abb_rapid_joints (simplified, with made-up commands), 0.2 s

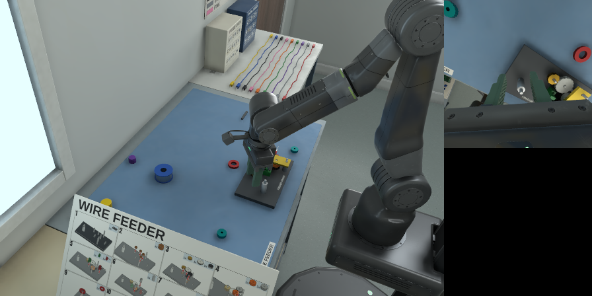R joints -23 23 107 -1 50 -15, 426 82 948, 1 0 -100, 61 -79 1, 38. Torso joints 440. Base. Camera 253 843 1688, 26 -72 -64, -92 -39 7
MoveAbsJ [-22.9,22.6,106.5,-0.5,50.5,-14.5], v10, fine, tool0;
g_MoveTo 37.9;
Set_torso [440.4];
Set_base [0.0,0.0,0.0];

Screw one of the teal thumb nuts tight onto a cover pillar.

MoveAbsJ [-28.7,25.1,103.5,0.1,51.3,-23.6], v300, fine, tool0;
Set_base [0.0,-0.1,0.0];
